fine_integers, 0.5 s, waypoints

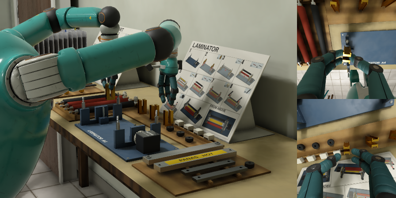R 598 5 899, 1 0 -100, 17 99 0, 25, tips 0 -22 145, 12 20 146, -12 20 146. L 446 151 939, 0 3 -100, -11 -99 -3, 12, tips 0 15 144, 12 -14 146, -12 -15 146. Base. Camera -274 -1378 1308, 48 84 -24, 87 -50 0
59757,529,89893,2666,31233,-51,2507,0,-2229,14480,1151,1989,14609,-1152,1989,14609,44558,15068,93889,-31038,1661,4,1242,0,1486,14433,1151,-1422,14593,-1152,-1510,14609,0,0,0

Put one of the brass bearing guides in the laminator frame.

59741,522,89910,2655,31231,-49,2918,0,-2380,14569,1151,2253,14669,-1152,2253,14669,44492,15051,92862,-31059,1680,36,0,0,127,13833,1152,-359,14186,-1151,-150,14100,-2,17,1
